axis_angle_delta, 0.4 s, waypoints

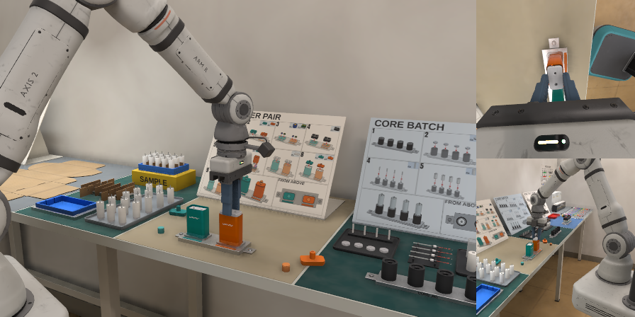R 563 -38 896, 0 1 -100, -95 -30 0, 25. Base. Camera -61 -696 1208, 68 70 -21, 72 -70 0

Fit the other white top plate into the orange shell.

position: 0.0 0.0 -0.2; rotation: -0.41 -0.86 0.29 0.1; gripper: 4.0
